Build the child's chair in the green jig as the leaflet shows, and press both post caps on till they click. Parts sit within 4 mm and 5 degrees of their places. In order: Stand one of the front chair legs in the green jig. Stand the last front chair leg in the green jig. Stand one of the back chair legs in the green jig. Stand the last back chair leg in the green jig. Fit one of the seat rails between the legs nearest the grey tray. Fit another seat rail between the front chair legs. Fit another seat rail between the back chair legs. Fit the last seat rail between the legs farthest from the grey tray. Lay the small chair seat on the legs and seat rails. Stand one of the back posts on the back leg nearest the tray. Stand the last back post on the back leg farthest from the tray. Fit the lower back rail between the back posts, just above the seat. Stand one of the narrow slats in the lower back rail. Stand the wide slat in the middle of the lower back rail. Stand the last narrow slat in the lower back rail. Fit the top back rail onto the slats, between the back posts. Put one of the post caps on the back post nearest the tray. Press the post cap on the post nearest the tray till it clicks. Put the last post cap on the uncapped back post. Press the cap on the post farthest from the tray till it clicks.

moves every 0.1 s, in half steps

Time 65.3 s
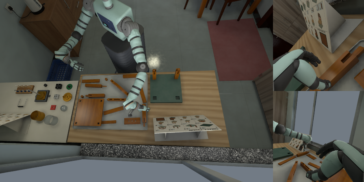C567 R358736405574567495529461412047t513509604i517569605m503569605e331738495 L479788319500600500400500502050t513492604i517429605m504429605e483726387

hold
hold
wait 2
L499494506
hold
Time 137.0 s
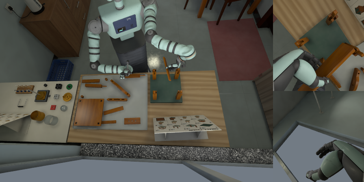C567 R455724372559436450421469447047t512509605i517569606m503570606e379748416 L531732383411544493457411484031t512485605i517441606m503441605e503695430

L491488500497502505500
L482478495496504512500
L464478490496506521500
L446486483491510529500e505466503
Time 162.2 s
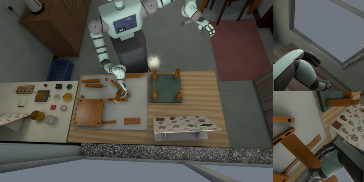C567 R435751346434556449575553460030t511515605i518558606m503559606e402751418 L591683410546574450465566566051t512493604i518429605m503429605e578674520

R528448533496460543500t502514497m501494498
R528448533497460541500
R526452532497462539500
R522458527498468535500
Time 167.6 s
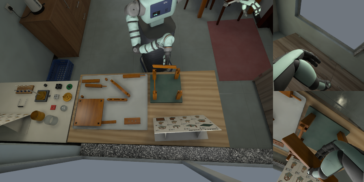C567 R527743396476504403520598499030t513515605i518558606m504558605e472749449 L664683442545574450465566566051t512493604i518429605m503429605e652674552

R518524521500468531500
R514532516500476522500
R508538511499484515500
R501534507
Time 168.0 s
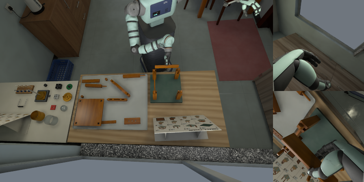C567 R531751400494500400501600500030t513515605i518558606m504558605e468747447 L664683442545574450465566566051t512493604i518429605m503429605e652674552

R498524504
R497512501
hold
hold
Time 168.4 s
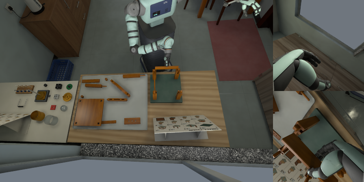C567 R532754400495500400500600500030t513515605i518558606m504558605e467748447 L664683442545574450465566566051t512493604i518429605m503429605e652674552

R498510504502498501500
R497522505504496502500
R496522503
R497518501
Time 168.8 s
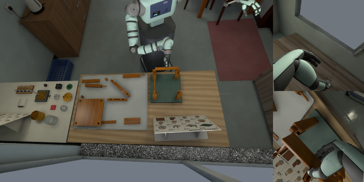C567 R531759400496502400499600502030t513515605i518558606m504558605e466748447 L664683442545574450465566566051t512493604i518429605m503429605e652674552

hold
R498500504
hold
hold
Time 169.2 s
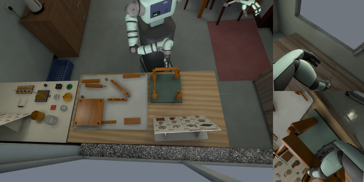C567 R532760401496502400499600502030t513515605i518558606m504558605e465748447 L664683442545574450465566566051t512493604i518429605m503429605e652674552

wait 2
R498498499
R498502499499502502500
R497506501
R498508504500500500500
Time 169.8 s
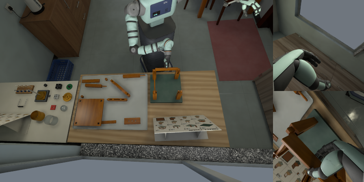C567 R532761400496501400499600501030t513515605i518558606m504558605e466748447 L664683442545574450465566566051t512493604i518429605m503429605e652674552

R496508503
R497506501
R497506501
hold
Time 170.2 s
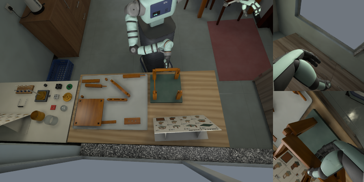C567 R532763400496501400499600502030t513515605i518558606m504558605e465748447 L664683442545574450465566566051t512493604i518429605m503429605e652674552

hold
hold
R497506501
R497516501
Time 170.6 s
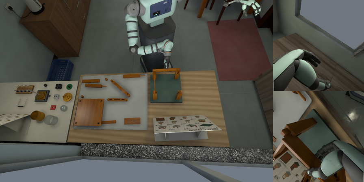C567 R532765400496501400499600501030t513515605i518558606m504558605e465748448 L664683442545574450465566566051t512493604i518429605m503429605e652674552

R499518502
R498518504e499496497
R496516503
R497512501
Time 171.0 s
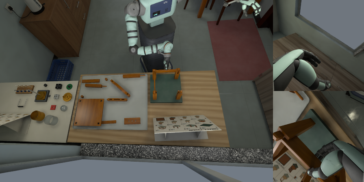C567 R532769400496501400499600501030t513515605i518558606m504558605e465748447 L664683442545574450465566566051t512493604i518429605m503429605e652674552

R497510501
R497508501501500498500
hold
hold
hold
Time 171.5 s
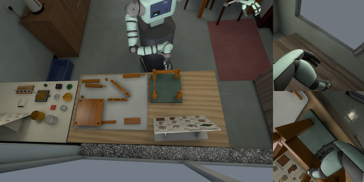C567 R532771400496502400499600502030t513514605i518557605m504558605e465748448 L664683442545574450465566566051t512493604i518429605m503429605e652674552

Rt500511498i500494499m500497499
Rt500504500i500498500m500499500
Rt500499500i500501500m500501500
Rt500499500i500502500m500502500
Rt500499500i500502500m500502500
R499498502t500498500i500503500m500503500
Rt500495500i500507500m500507500
Rt500491500i500512500m500511500
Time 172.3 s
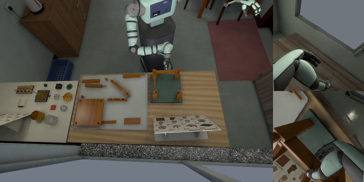C567 R532771400496502400499600502039t513510605i518562606m504562605e465748448 L664683442545574450465566566051t512493604i518429605m503429605e652674552

Rt500495500
Rt500499500
Rm499502500
Rt500502500
R496498503
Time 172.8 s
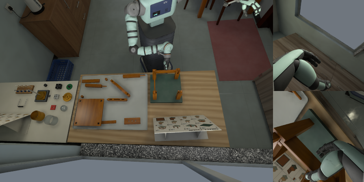C567 R532771400496502400499600502052t513506605i518572606m503571605e465748448 L664683442545574450465566566051t512493604i518429605m503429605e652674552

R498496517
R499496533
R500498536
R500496530
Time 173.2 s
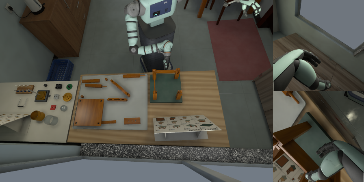C567 R532771406496502400499600502051t513507605i518572606m503571605e465751450 L664683442545574450465566566051t512493604i518429605m503429605e652674552

R498496517
hold
R497498501
hold
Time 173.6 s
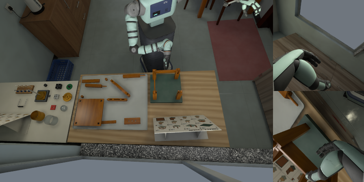C567 R532771408496502400499600502051t513507605i518572606m503571605e465752451 L664683442545574450465566566051t512493604i518429605m503429605e652674552

R495496504t500499500i500501500m500502500
R486494511500506496500
R470490518501510489500
R451486529502516483500
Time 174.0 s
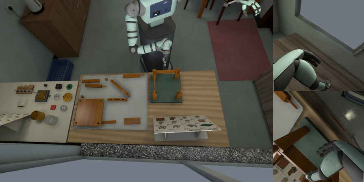C567 R529770410492503400503600502053t513506605i518572606m503572605e463754454 L664683442545574450465566566051t512493604i518429605m503429605e652674552

R435482538503524477500
R420478542503530472500
R409478541503536468500
R405480532503540463500
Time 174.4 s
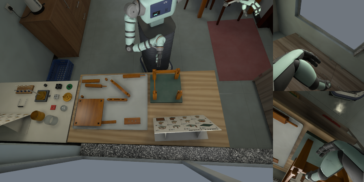C567 R512766419473510404525597503053t513506605i518572606m503573605e453762467 L664683442545574450465566566051t512493604i518429605m503429605e652674552

R405482523504540462500e453522561
R407486515504542462500e454514555
R409488507503542463500
R410490501503540463500
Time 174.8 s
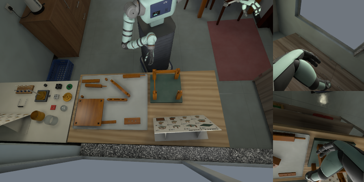C567 R491764422450525417552585494053t513506605i518572606m503573605e443766480 L664683442545574450465566566051t512493604i518429605m503429605e652674552

R411492494504540462500
R413494486506540463500
R416496479505540464500
R420498472503540463500
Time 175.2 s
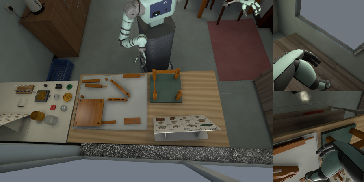C567 R471764420438545436571567479053t513506605i518572606m503573605e435765488 L664683442545574450465566566051t512493604i518429605m503429605e652674552

R420502468504540462500
R420504459504540462500
R424506452505538464500
R431508442504536466500
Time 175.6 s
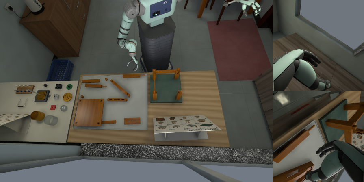C567 R454766411438566457578546458053t513506605i518572606m503573605e432764489 L664683442545574450465566566051t512493604i518429605m503429605e652674552

R439512435503534468500
R451512438501530471500
R462510447500524478500
R473506461501516485500
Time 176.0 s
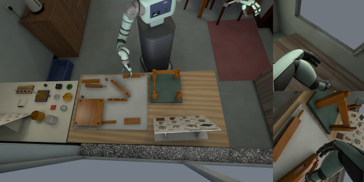C567 R442770398446580473575530441053t513506605i518572606m503573605e432762482 L664683442545574450465566566051t512493604i518429605m503429605e652674552

R483504476500510491500
R492500489
Re509504496
R500498500500500500500
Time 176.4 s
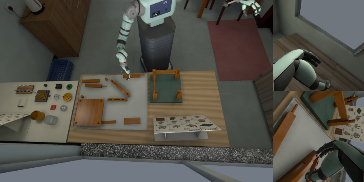C567 R440770395449582476573527438053t513506605i518572606m503573605e433762480 L664683442545574450465566566051t512493604i518429605m503429605e652674552

hold
R499498502
hold
hold
B502497496
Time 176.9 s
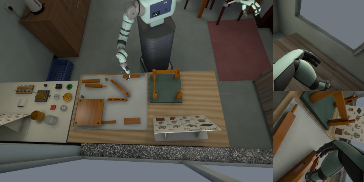C567 R440771395449582476573527438053t513506605i518572606m503573605e433762480 L664683442545574450465566566051t512493604i518429605m503429605e652674552

B509489484
B517479468
B524468454
B530460443
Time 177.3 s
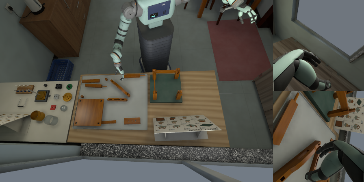C567 R423769395446582480567527431053t513506605i518572606m503573605e422762479 L650683422540574446471567569051t512493604i518429605m503429605e647674531

B533455436
R496500499 B533455435
B531458439
B526464448
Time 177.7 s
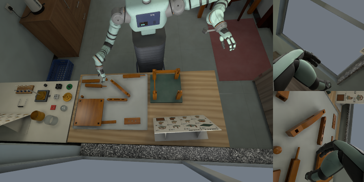C567 R381771395444583492553528420053t513506605i518572606m503573605e399762480 L608683377530574440486566574051t512493604i518429605m503429605e629674488

B520473460
B512484476
hold
hold
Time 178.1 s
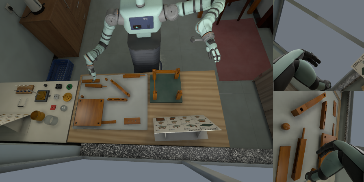C567 R364771400444583496546527416053t513506605i518572606m503573605e389762482 L589683364525574437492566574051t512493604i518429605m503429605e619673473

hold
hold
hold
hold
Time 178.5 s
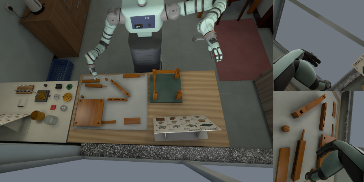C567 R366770400443582496546527416053t513506605i518572606m503573605e389762482 L592683365524574437491566574051t512493604i518429605m503429605e619674472

hold
hold
hold
hold
